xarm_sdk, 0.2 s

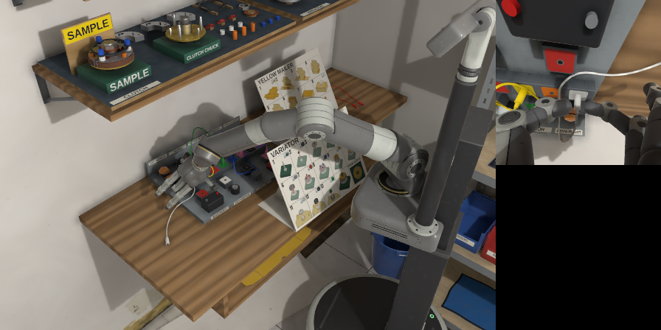R 755 234 929, 51 -14 -85, 23 97 -3, 17, tips 0 -22 159, 30 107 169, 0 18 161, -30 106 170. Base. Camera -122 1311 2116, 39 -68 -63, -87 -49 -1
arm.set_servo_cartesian([754.8, 234.1, 928.5, -178.3, 32.1, 167.9])
arm.set_gripper_position(95)
arm.move_thumb(0.0, -22.0, 158.8)
arm.move_index(30.3, 107.5, 169.4)
arm.move_middle(0.0, 18.3, 160.8)
arm.move_ring(-30.3, 106.0, 170.3)
base.move(0.0, 0.0, 0.0)

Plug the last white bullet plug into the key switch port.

arm.set_servo_cartesian([750.5, 231.7, 948.9, -173.2, 26.1, 170.3])
arm.set_gripper_position(103)
arm.move_thumb(0.0, -21.9, 158.2)
arm.move_index(30.3, 120.4, 160.6)
arm.move_middle(0.0, 19.4, 159.9)
arm.move_ring(-30.3, 122.1, 159.5)
